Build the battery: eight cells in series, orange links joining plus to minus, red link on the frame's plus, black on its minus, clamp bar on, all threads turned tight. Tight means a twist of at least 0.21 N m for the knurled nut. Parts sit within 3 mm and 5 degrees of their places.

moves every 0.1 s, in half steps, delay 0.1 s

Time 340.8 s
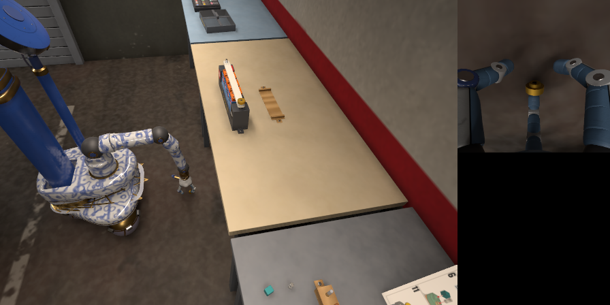C548 R438891508500600498575501566059t500462647i532519646m468519647e414751505

hold
hold
hold
hold
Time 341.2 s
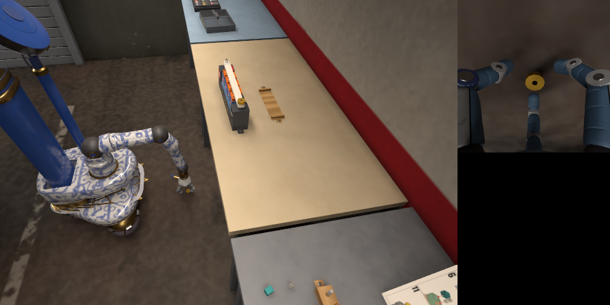C548 R437891509500600498575501566059t500462647i532519646m468519647e414751505

hold
R507504498t500505500i496497500m504497500
R511508497
R514510496t500505500i496497500m504498500
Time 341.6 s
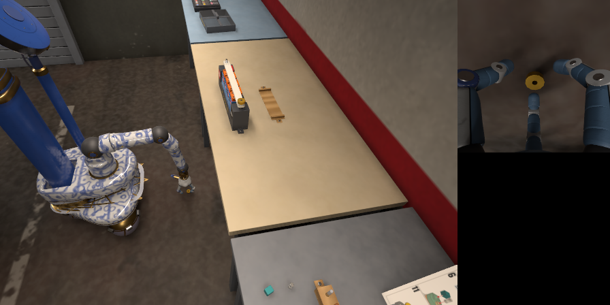C548 R437892509500600498575501566057t500463647i532518646m469518647e414751505

R516510494t500503499i496498499m504498499
R511512497t500502500i499499500m502499500
R504512499t500504500i496498500m504498500
R500506500
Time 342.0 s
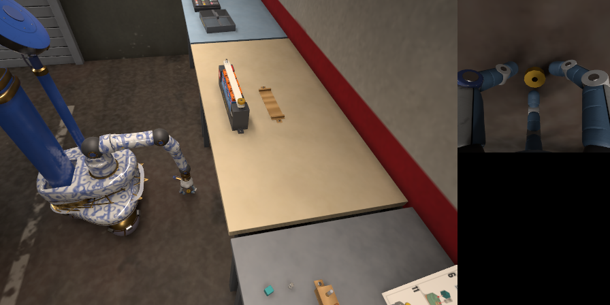C548 R440894508500600498575501566046t500469646i527515646m473516646e414755504

Rt500504500i496498500m504498500
Rt500504500i496498500m504498500
Rt500504500i496498500m504498500
Rt500504500i496498500m504498500
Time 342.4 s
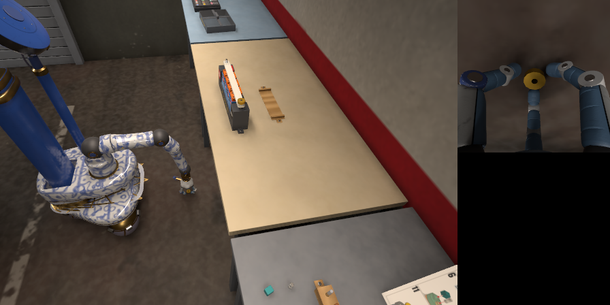C548 R440895508500600498575501566037t500473646i523513646m477513646e414755504

Rt500504500i496498500m504498500
Rt500504500i496498500m504497500
Rt500504500i496498500m504497500
Rt500504500i501500500m499500500
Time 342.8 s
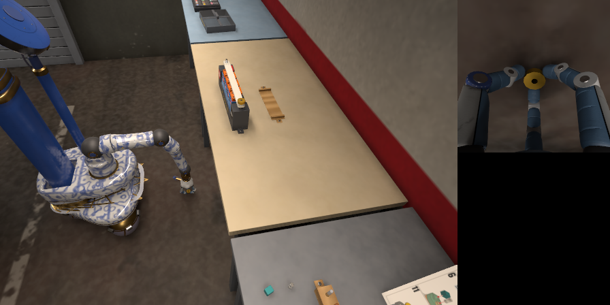C548 R440895508500600498575501566027t500479646i519511646m481511647e414755504

Rt500502499i497498498m504498498
Rt500506497i491495495m509495495
R500492500t500509495i486492493m515491493
R500482500
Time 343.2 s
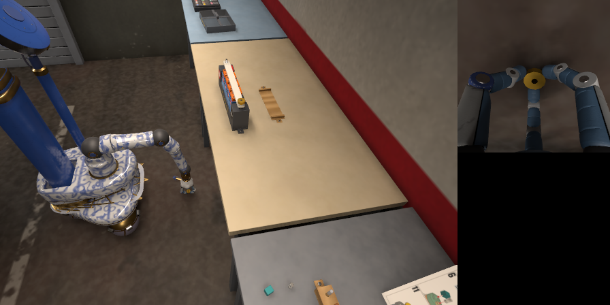C548 R440895508500600498575501566025t500480646i518510646m482511646e414755504

R500466500t500509496
R500452500
R498432501502498501500i487494494
R496414501
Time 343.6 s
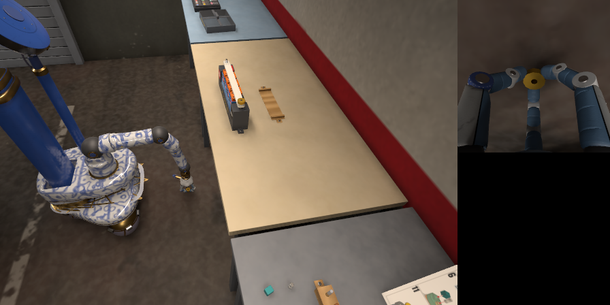C548 R440888508500600498575501566023t500481646i517509645m483510646e414748504

R494406498500494500500
R490406497499490502500
R488404498499488502500
R488404498500488500500
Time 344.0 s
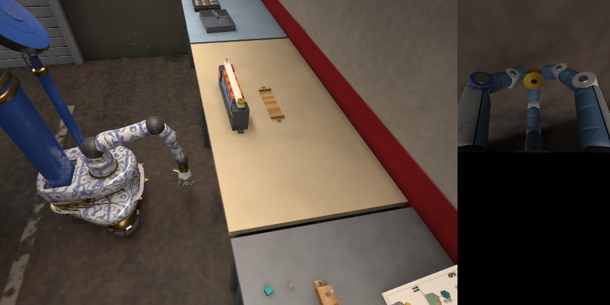C548 R439868508500600499572500569023t500481646i517509645m483510646e411729502

R487404496500486500500
R485406495499484502500i487495495m514492493
R484406497499482502500
R484404497499482502500
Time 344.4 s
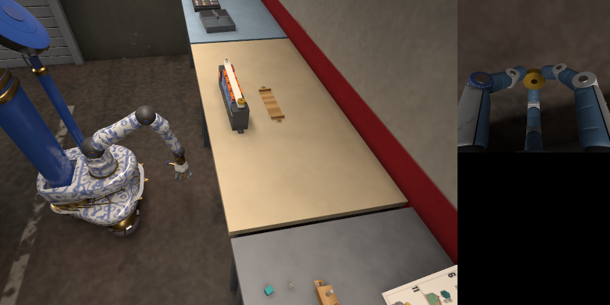C548 R435847507501600499565500576023t500481646i517509646m483510646e403710499

R485406495499482502500
R483406495499482502500
R483404495500482500500
R485406495500484500500
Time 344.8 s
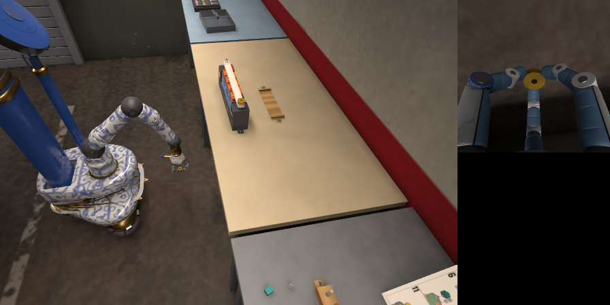C548 R431826506500600499553500585023t500481646i517510646m483510646e391694494

R485406495499484502500
R484404497499484502500
R487404496499486502500
R489404497499488502500i486495494
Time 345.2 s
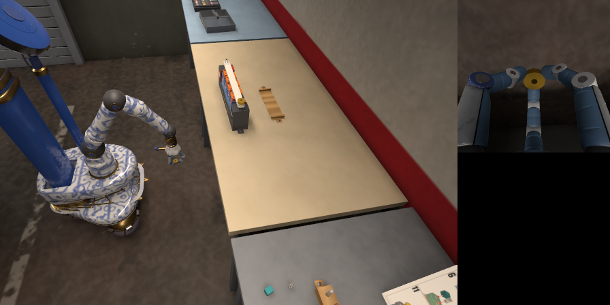C548 R428805505501600500543500590023t500481646i517510646m483510646e376681489

R490406497499490502500
R492404498501492502500
R496414499501494502500
R498428501500496500500
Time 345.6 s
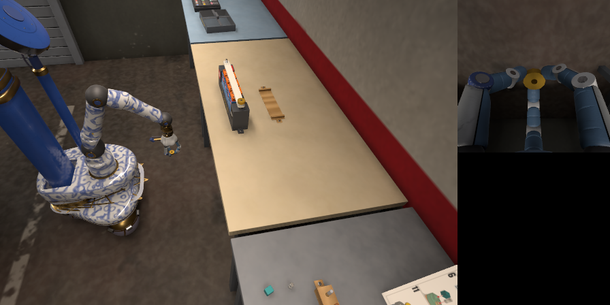C548 R425784505500600500535500594023t500481646i517510646m482510646e362674486

R498450499
R500468500
R502486501
hold
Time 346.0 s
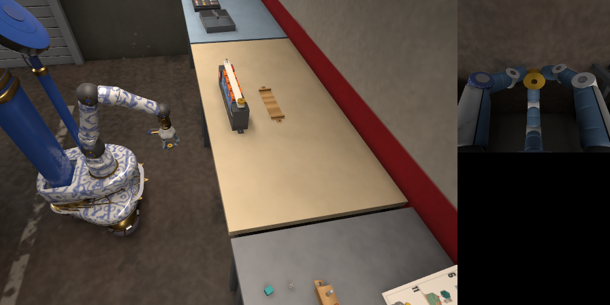C548 R424772505500600500534500594023t500481646i517510646m482510646e355672485

hold
hold
R500498500
R500494500
R500488500e499486504
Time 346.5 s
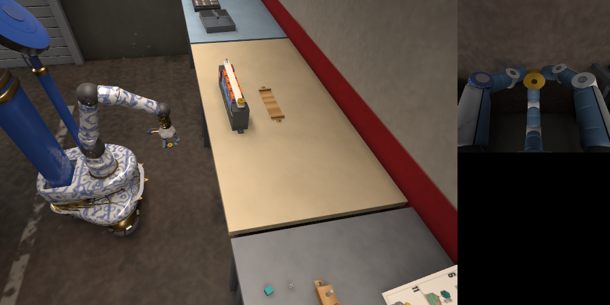C548 R425772505500600500534500594023t500481646i517510646m482510646e355672485

R500480500e501476504
R500474500e502472501
R500468500e500468500
R500462500e500462500
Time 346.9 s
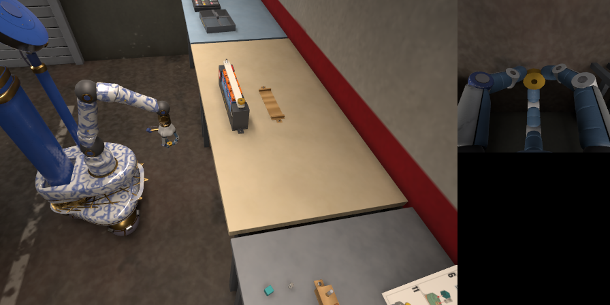C548 R425767505500600500534500594023t500481646i517510646m482510646e355668486

R500456500i486496494m515493493e500458500
R500452500e498458499
R500450500e496458499
R500454500e498458499
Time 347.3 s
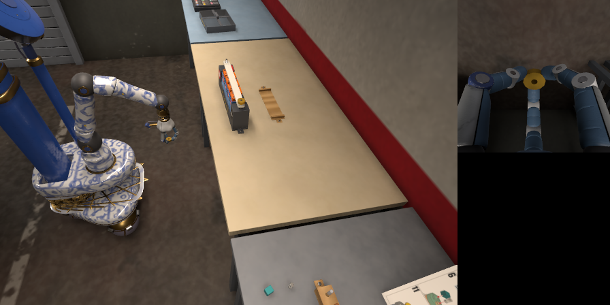C548 R425758505500600500534500594023t500481646i517510646m482510646e355659486

R500456500e500458500
R500458500e500458500
R498456499e500460500
R498460499e500460500
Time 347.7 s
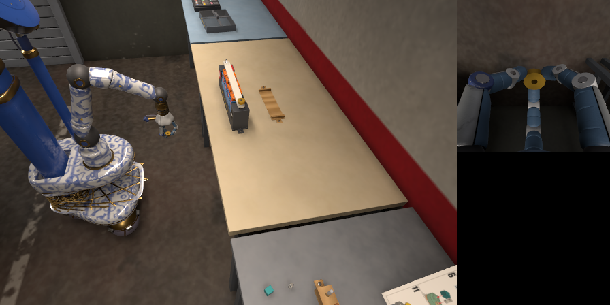C548 R425748505500600500534500594023t500481646i517511646m482510646e354649486

R500460500e502460501
R500458500e502460501
R500460500e500460500
R500462500e502460501
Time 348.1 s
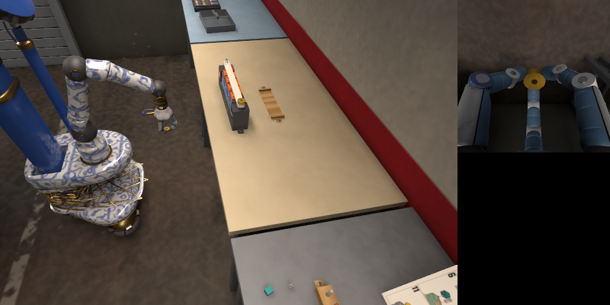C548 R424739505500600500534500594023t500481646i517511646m482510646e354640485

R501460498e500460500
R501458498e500460500
R500458500t500508497i487494494m516494492e500460500
R499460502e502460501
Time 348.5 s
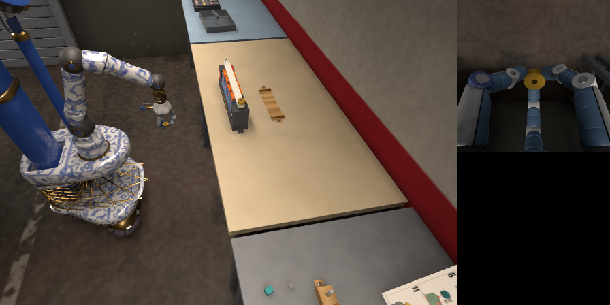C548 R425730505500600500534500594023t500481646i517511646m482510646e354631485

R500458500e500458500
R500458500e500458500
R500458500e500458500
R500458500e500458500
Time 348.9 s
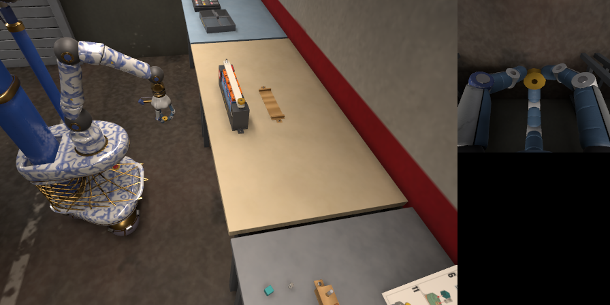C548 R425721505500600500534500594023t500481646i517510646m483511646e354622486

R500458500e500458500
R500456500e500458500
R500458500e500458500
R500458500e500460500
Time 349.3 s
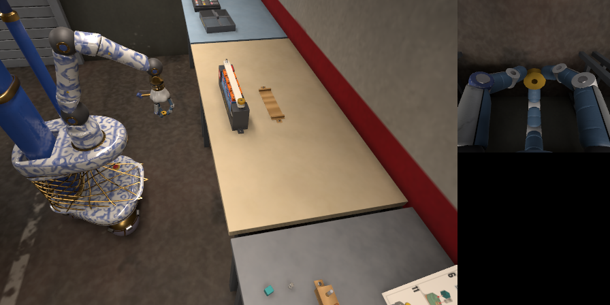C548 R425711505500600500534500594023t500481646i517510646m483511646e354613486

R500460500i486496494m515492493e500460500
R500458500e500460500
R500460500e500460500
R498460499e500460500
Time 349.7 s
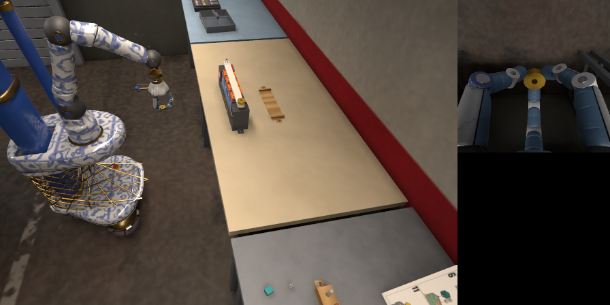C548 R425702505500600500534500594023t500481646i517510646m483511646e354604486

R498460499e500460500
R500460500e502460501
R500460500e502460501
R500458500e500460500
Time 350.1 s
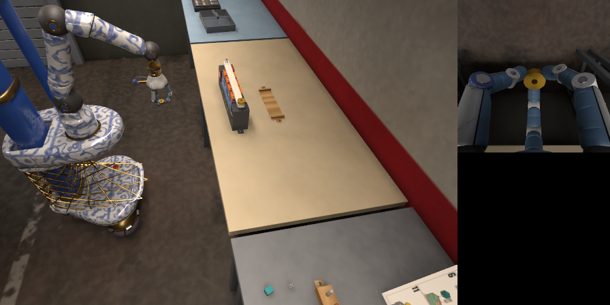C548 R424694505500600500534500594023t500481646i517510646m483510647e354595486

R500458500e500460500
R501460498e502460501
R501458498e500460500
R500458500e500460500
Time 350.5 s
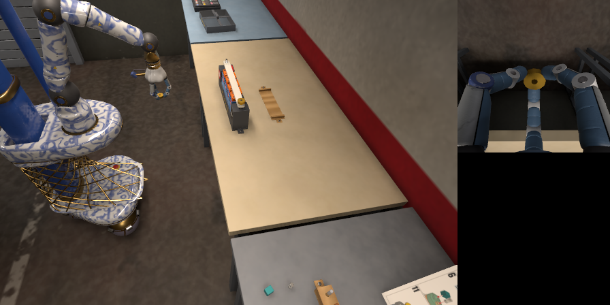C548 R425685505500600500534500594023t500481646i517511646m483510647e354586486

R499458502e500460500
R500464500e502460501
R500468500e506460502
R500476500e506466502
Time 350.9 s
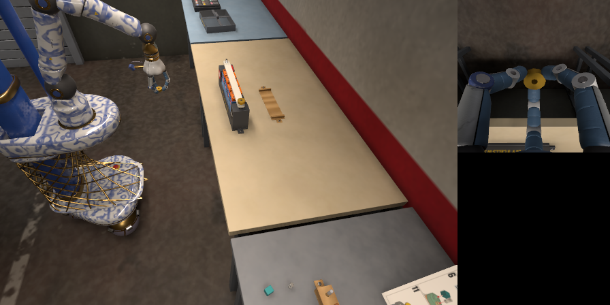C548 R425676505500600500534500594023t500481646i517511646m483510647e355577486

R500482500e502480501
R500488500e500490500
hold
hold
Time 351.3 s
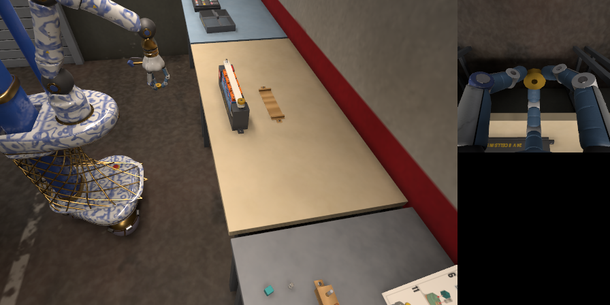C548 R425672505500600500534500594023t500481646i517511646m483510647e355572486

hold
R500496500t500507497m516493491
hold
hold
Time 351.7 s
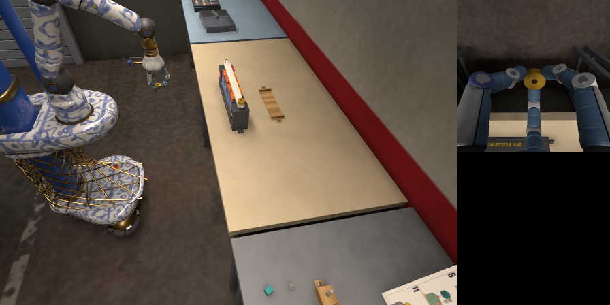C548 R425672505500600500534500594023t500481646i517510646m483510646e355572486

R500492500e500494500
R500480500e500482500
R500470500e502468501
R500458500e500460500
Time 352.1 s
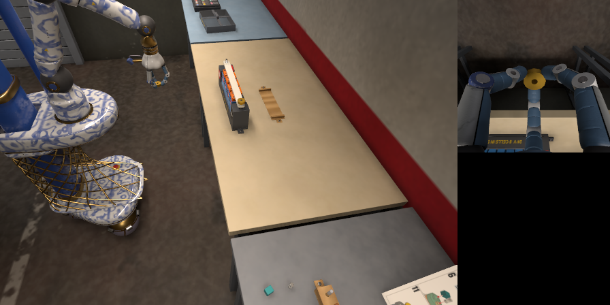C548 R425669505500600500534500594023t500481646i517510646m483511646e355570486

R500450500e496458499
R500448500e496458499
R498454499e498460499
R500458500e500460500
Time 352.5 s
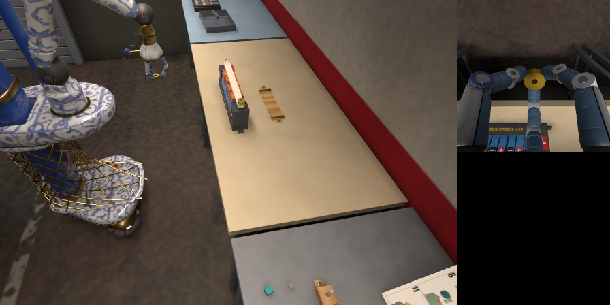C548 R425658505500600500534500594023t500481646i517510646m483511646e354561486

R500458500e500460500
R501462498e502460501
R499462498e502460501
R500458500e500458500
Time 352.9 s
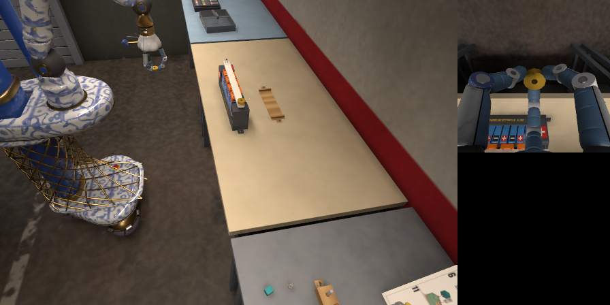C548 R425650505500600500534500594023t500481646i517510646m483511646e354552486

R500456500e500458500
R500458500e500458500
R500460500e500460500
R500458500e500460500
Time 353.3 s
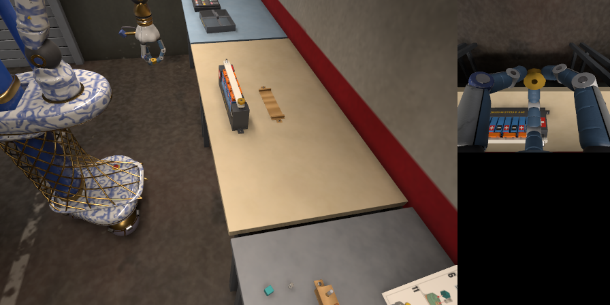C548 R425640505500600500534500594023t500481646i517510646m483511646e354543486

R500460500e500460500
R500464500e502460501
R500474500e506464500
R500486500e504480499
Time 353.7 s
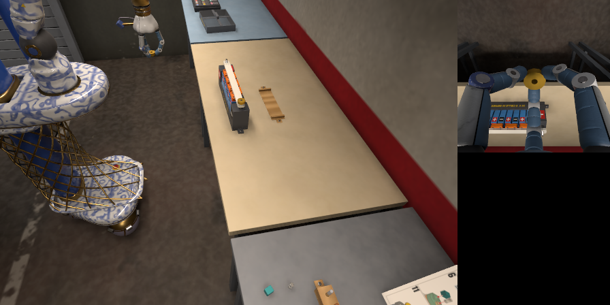C548 R425632505500600500534500594023t500481646i517510646m483511646e355534486

R500496500e502494501
hold
hold
hold
B502500500
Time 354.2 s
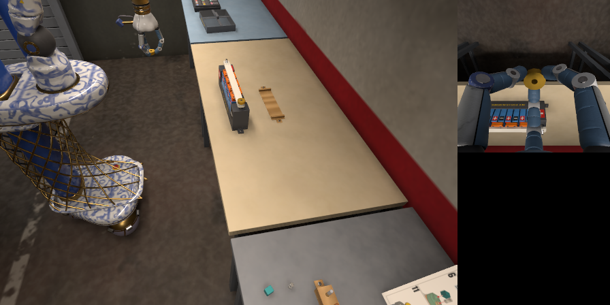C548 R425631505500600500534500594023t500481646i517510646m483511646e355531486

B506500500
B512500500
B517501500
B523501500
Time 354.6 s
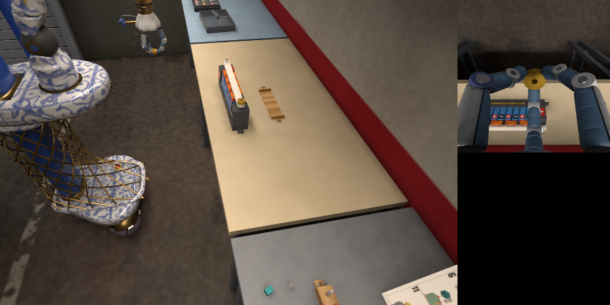C548 R428631505500600500534500594023t500481646i517510646m483511646e358531486

B527501500
B532501500
B536502500
B539502500
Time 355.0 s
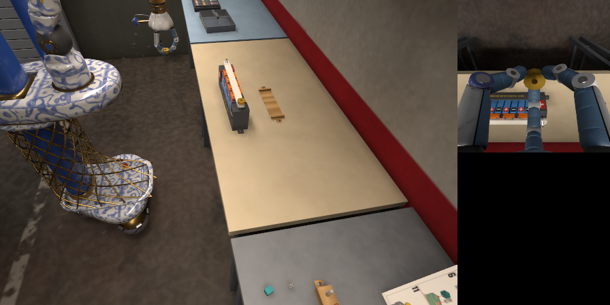C548 R440631508500600500534500594023t500481646i517510646m483511646e369531489

B542502499
B543502499
Rt499507497i486495493m515493492 B544502500
B546502500
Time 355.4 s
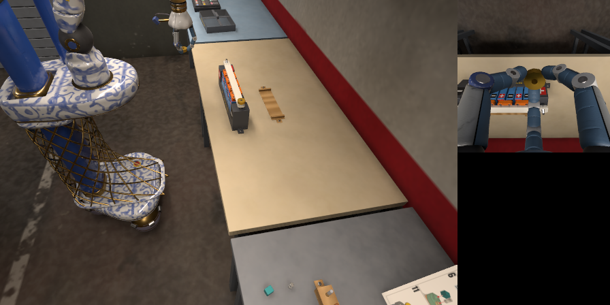C548 R459631512500600500534500594023t500481646i517510646m483511646e387531493

B547501500
B545501500
B543502500
B541502500
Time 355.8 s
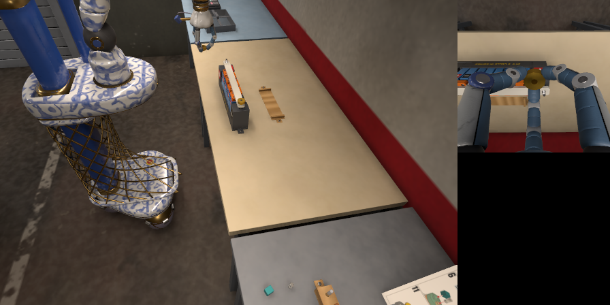C548 R479631516500600500534500594023t500481646i517510646m483511646e407531497

B539502500
B534501500
B530501499
B526501499
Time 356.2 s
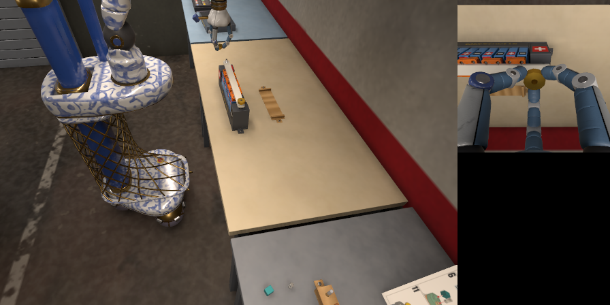C548 R495631520500600500534500594023t500481646i517510646m483511646e424531501

B522501500
B517501500
B511501500
hold
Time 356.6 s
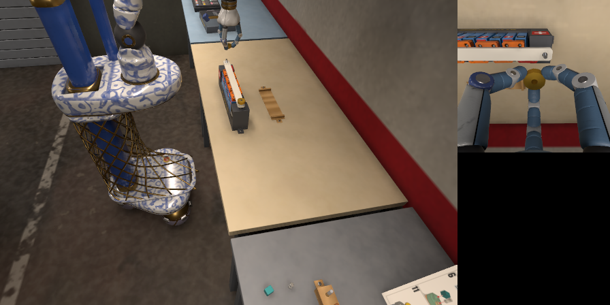C548 R503631522500600500534500594023t500481646i517510646m483511646e433531503

hold
hold
hold
hold
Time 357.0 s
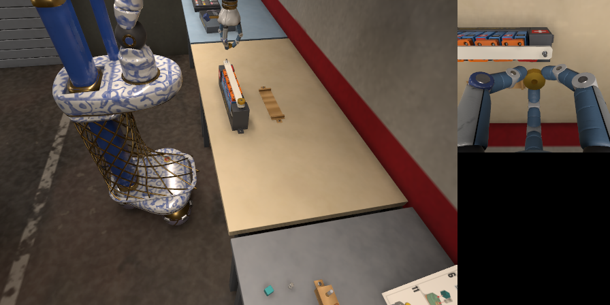C548 R504631522500600500534500594023t500481646i517510646m483511646e434531503

hold
R499502502500490500500
R499504502500476500500
R499510504500456500500
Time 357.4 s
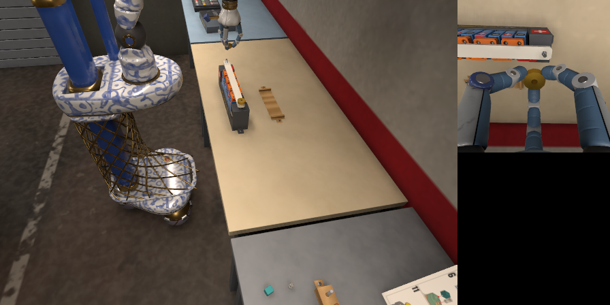C548 R504632523500600500528500596023t500481646i517510646m483511646e434531503

R498514508500438500500
R499516510500426500500
R500516508500420500500
R498518508500416500500
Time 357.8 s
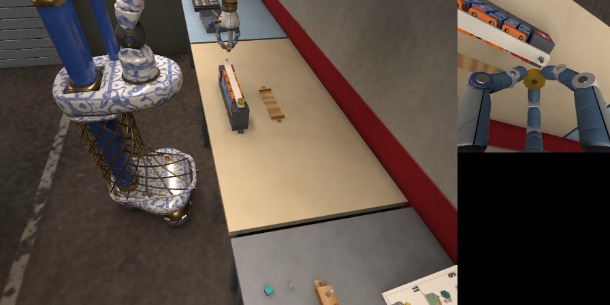C548 R503635524499600500480500598023t500481646i517510646m483511646e436532503

R495520509500416500500
R495518509500418500500
R496516507501416498500
R498518506501416498500
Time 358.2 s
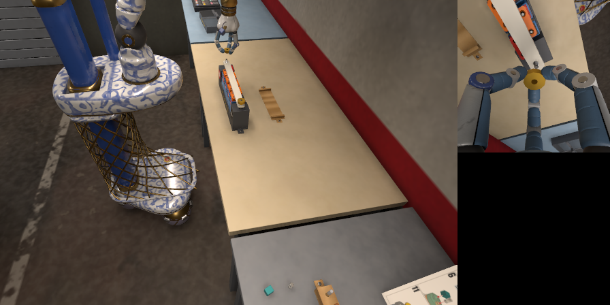C548 R503639526499600500425499567023t500481646i517510646m483511646e439533503

R498518506500418500500
R498516506500430500500
R499512504500442500500
R499508504500460500500
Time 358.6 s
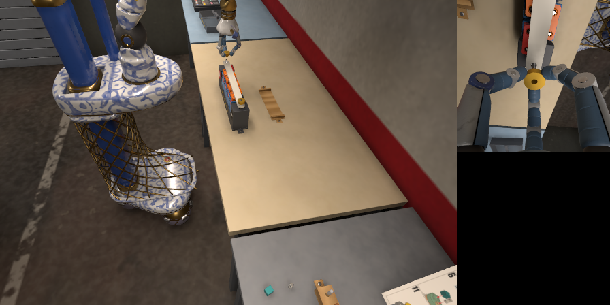C548 R502643527499600500401499515023t500481646i517510646m483511646e441534502

R499504502500476500500
R500500500500488500500
hold
hold
